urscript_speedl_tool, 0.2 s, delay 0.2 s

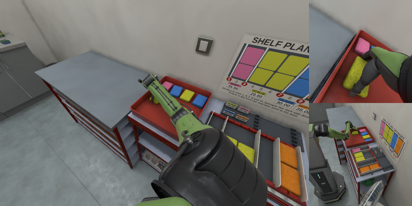R 23 595 651, -4 100 2, 64 0 77, 96, tips 15 -14 122, 21 106 124, 4 107 125, -13 106 122. Base. Head -49 46. Camera 618, 0 72 70, 100 0 0

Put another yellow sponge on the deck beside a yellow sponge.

speedl(in_tool([-0.002, -0.003, -0.043, 0.00, 0.00, 0.00]), a=5)
rq_move(25)
set_thumb([0.000, 0.013, 0.003])
set_index([0.000, -0.012, 0.002])
set_middle([0.000, -0.016, 0.006])
set_ring([0.000, -0.013, -0.001])
set_base([0.000, 0.000, 0.00])
set_head([0.00, 0.00])
